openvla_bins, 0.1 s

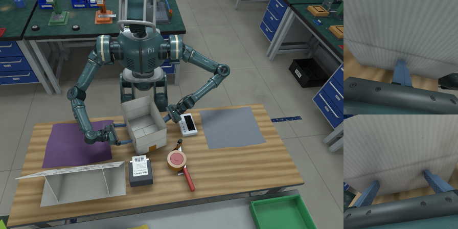R -264 109 1282, 82 -6 56, 41 74 -53, 110. L -65 50 1345, -80 58 18, -42 -73 54, 0. Base. Camera 1167, 5 -61 -79

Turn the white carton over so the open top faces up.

127 131 131 127 127 129 254 128 130 131 128 128 126 1 128 128 128
